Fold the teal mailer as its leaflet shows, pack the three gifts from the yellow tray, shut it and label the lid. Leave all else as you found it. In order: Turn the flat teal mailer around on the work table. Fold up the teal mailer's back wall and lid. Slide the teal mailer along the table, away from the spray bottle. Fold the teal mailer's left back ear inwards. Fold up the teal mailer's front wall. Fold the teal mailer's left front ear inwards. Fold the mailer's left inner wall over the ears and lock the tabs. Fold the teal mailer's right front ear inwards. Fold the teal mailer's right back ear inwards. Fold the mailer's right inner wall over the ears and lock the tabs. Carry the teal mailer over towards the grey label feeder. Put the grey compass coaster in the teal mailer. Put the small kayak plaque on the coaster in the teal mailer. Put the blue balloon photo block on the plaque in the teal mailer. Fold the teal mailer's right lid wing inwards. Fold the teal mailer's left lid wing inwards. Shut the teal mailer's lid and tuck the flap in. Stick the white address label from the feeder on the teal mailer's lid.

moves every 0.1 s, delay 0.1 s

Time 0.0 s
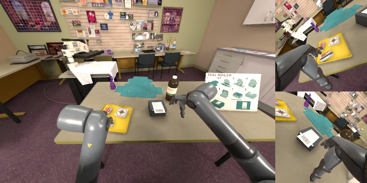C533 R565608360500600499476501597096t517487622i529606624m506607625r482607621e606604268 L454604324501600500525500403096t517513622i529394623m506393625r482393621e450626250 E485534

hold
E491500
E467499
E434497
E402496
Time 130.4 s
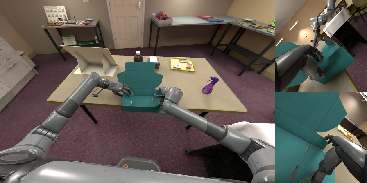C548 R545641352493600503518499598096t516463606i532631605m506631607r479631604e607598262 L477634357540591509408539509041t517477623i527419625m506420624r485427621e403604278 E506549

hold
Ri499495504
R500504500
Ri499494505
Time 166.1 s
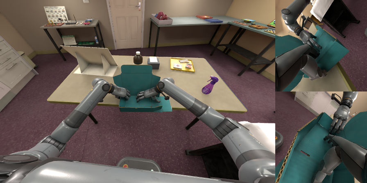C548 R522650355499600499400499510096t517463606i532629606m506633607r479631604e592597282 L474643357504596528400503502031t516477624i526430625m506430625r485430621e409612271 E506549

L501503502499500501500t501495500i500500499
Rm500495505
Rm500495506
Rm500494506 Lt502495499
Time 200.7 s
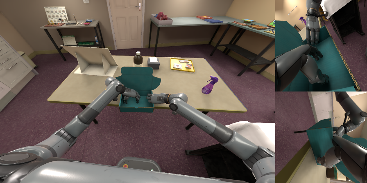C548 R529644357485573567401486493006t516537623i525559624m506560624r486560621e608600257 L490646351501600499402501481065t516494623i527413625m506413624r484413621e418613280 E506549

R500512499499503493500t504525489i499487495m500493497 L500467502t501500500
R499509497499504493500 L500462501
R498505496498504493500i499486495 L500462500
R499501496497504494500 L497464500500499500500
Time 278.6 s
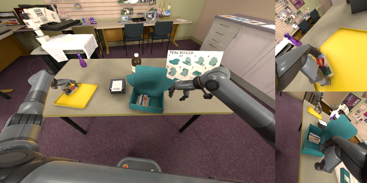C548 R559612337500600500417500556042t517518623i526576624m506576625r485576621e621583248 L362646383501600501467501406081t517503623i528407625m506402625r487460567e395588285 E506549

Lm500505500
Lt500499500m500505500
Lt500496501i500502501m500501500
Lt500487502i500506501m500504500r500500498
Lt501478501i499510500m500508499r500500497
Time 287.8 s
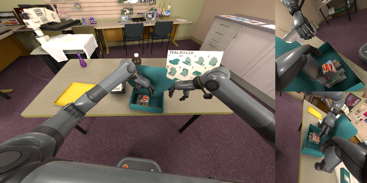C548 R560612337500600500417500556042t517518623i526576624m506576625r485576621e621583248 L511623352502600499402502519091t516507624i528400625m506399624r487460566e426597301 E506549

hold
Li500499500
Lt501502500i500498500m500499501r500501505
Lt501504499i500496499m500497500r500497526
Lt501505499i500495499m500495500r498471550
Lt500504499m500495500r496444549
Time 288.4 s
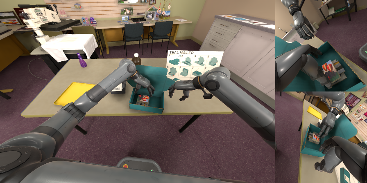C548 R560612337500600500417500556042t517518623i526576624m506576625r485576621e621583248 L511623352502600499402502519095t517509623i529397624m506398625r487461582e426597301 E506549

Lm500496500r495443530
Lr497461507
Lr498480498
Lr499489498
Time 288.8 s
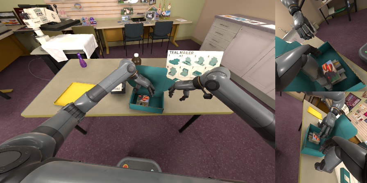C548 R560612337500600500417500556042t517518623i526576624m506576625r485576621e621583248 L511623352502600499402502519096t517512622i529394623m506393625r483402623e426597301 E506549

R500489500t500498501i500502501m500502500r500502500 L500488500t500494502i499509501m500505500r500503499
R500470500 L500466499t500489502i499515501m500511500r501511499
R501462501500503502500i500501500 L499451499t500489501i499515501m500512500
R503466504500508505500 L499447498t500488500i499512500m500512500r501510500
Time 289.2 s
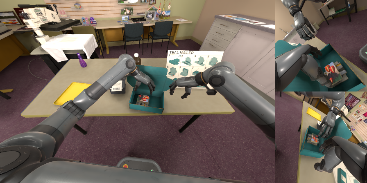C548 R560604337500600500417499556045t517516624i526578625m506578625r485578621e621581250 L511614352502600499402502519086t517505624i528406625m506400625r483404621e426595303 E506549

R505477507499511507500 L500448499t500490499i499512500m500512500r501512500
R506486510499513508500 L501447500t500489500i499511500m500512500r501513500
R506491510500514509500 L500448500t500487500i499512500m500512500r501512500
R505494510500514509500 L500448499t500487500i499512500m500512500r501512500
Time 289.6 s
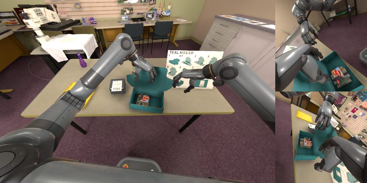C548 R561594340489599500429492570046t517516624i526577625m506578625r485578621e622579250 L511590352501600499402502519059t517492624i527420625m506415625r484417621e428586309 E506549

R505496509500514508500 L497451501498497499500t500489500i499512500m500512500r501512500
R505497509500514508500 L492455505495493497500t500491500i499506500m500512500r501510500
R505498509500514508500 L488465508492489495500t500491500i500504500m500505500r500505500
R505499509500514508500 L486477510491486494500t500497500m500505500r500503500
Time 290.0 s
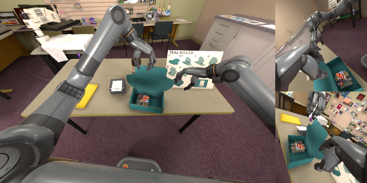C548 R563593345476597504448484584046t517516624i526577625m506578625r485578621e622581247 L509570354505600494401505511032t517479624i525432625m506429625r485431621e430575315 E506549

R505499509500513509500 L485487511490485494500t500497500
R505499509500513509500 L485493511490485494500i500502500m500502500
R505500510500514508500 L485496511491486494500t500494499i500504499m500502499
R504500509500514508500 L485498511491486494500t500499500i500501500m500501500
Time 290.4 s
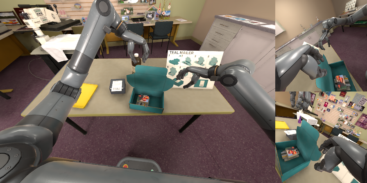C548 R565592349465593510469478592046t517516624i526577625m506578625r485578621e621585244 L503564358516597482402514487026t517475624i525434625m506432625r486432621e427575314 E506549

R504500508500514508500 L485499511490485494500t500499500i500499500
R505500509500514508500 L485500510490485495500
R505501509500513509500 L485500510491486495500
R505501509500513509500 L486501510491486494500
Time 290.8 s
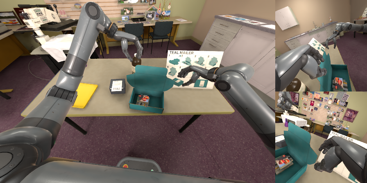C548 R567592353457588519492476597046t517516624i526577625m506578625r485578621e619589242 L497563363529592473409518463024t517474624i525434625m506433625r486433621e422578311 E506549

R505501508500514508500 L486501510491485494500
R504500508500514508500 L485501510491485495500
R504500508500514508500 L484501510490486495500
R504501509500514508500 L485501510490486494500
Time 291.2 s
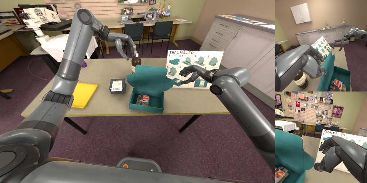C548 R569592357450582528516476596046t517516624i526577625m506578625r485578621e616595241 L491563367543584468421518441024t517474624i525433625m506433625r486433621e418582308 E506549

R504502509499514509500 L485501510491485494500
R504501509499513509500 L485502510491485494500
R504501508500513508500 L485502510491486494500
R504502508500514508500 L486503509490486495500
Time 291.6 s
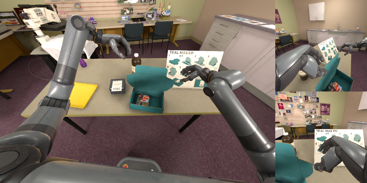C548 R571592362447575538538481590046t517516624i526577625m506578625r485578621e611601243 L484564372558575468438515423024t517474624i525433625m506433625r486433621e414585304 E506549

R504502509500514508500 L486505509490485495500
R504502509500514508500 L485507509491485494500
R503503509500514508500 L485510510491485494500
R503504508500514508500 L486515509491486494500
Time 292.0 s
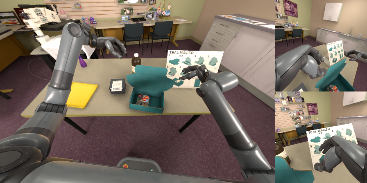C548 R573593366447569550559487580046t517516624i526577625m506578625r485578621e604607245 L478566376571565472459506409024t517474624i525433625m506433625r486433621e411589299 E506549

R504506508500514509500 L488526508492488495500
R504507509500513509500 L491540506494490497500
R503512509500513508500 L494549504496494498500
R503518509499513508500 L497552502
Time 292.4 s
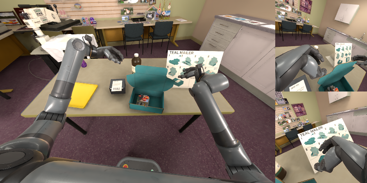C548 R575596370450562561575496566046t517516624i526577625m506578625r485578621e596613248 L474580379579558479475498403024t517474624i525433625m506433625r486433621e409596293 E506549

R502528507499510506500e483510496 L500553501
R501538503500505503500e488509487 L501553501
R501534500e492507486 L501540500
R501516500 L500519499
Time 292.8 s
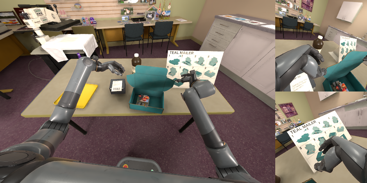C548 R576610372453559566583502556046t517516624i526577625m506578625r485578621e588618246 L474603380579557478475497403024t517474624i525433625m506433625r486433621e411604285 E506549

R499503500
hold
hold
hold
hold
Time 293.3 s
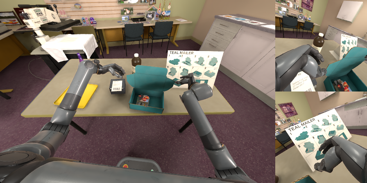C548 R576612372453559566583502556046t517516624i526577625m506578625r485578621e587619244 L474605380579557479475498403024t517474624i525433625m506433625r486433621e411606283 E506549

L501499500
hold
L500499500
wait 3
Le490493500
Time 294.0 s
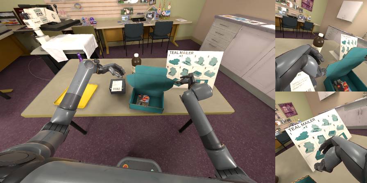C548 R576612373453559566583502556046t517516624i526577625m506578625r485578621e587619244 L474605380579557479475498403024t517474624i525433625m506433625r486433621e411606283 E506549

L500499500e479485500
L500499500e476480500
Le477479500
Le480479501
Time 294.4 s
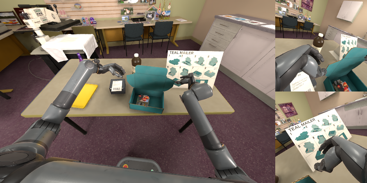C548 R576612373453559566583502556046t517516624i526577625m506578625r485578621e587619244 L474605380579557478475497403024t517474624i525433625m506433625r486433621e404600284 E506549

hold
L500499501
hold
hold
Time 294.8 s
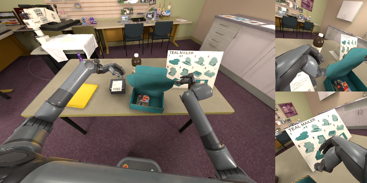C548 R576612373453559566583502556046t517516624i526577625m506578625r485578621e587619244 L474605380579557478475497403024t517474624i525433625m506433625r486433621e399595284 E506549

hold
L514500497
L528500496501499500500e504502503
L533499495
L533500494
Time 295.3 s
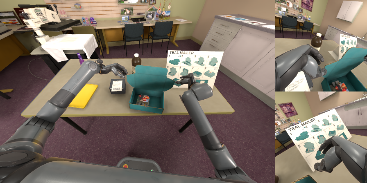C548 R576612372454559566583502556046t517516624i526577625m506578625r485578621e587619244 L480605379579557479476498403024t517474624i525433625m506433625r486433621e400595285 E506549

R500499500501500500500 L533500494
L532500494
L533500493
L531500494
